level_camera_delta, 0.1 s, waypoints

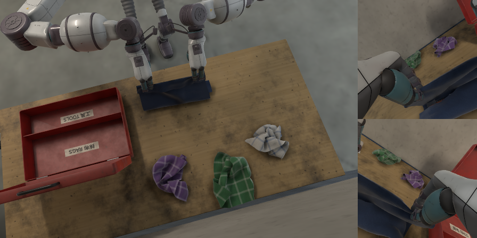R -170 1058 480, 4 98 -20, 21 -20 -96, 0, tips 22 48 154, 29 65 156, 6 61 154. L 37 1057 524, 5 98 -19, -21 20 96, 0, tips 23 -51 154, 30 -69 155, 7 -62 155. Base. Camera 2020, -3 96 29, 100 4 0

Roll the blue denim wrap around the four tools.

R499499507499499499500t503536484i499475489m500491495 L498500507501500500501t503465485i499524489m500511493 B501500500
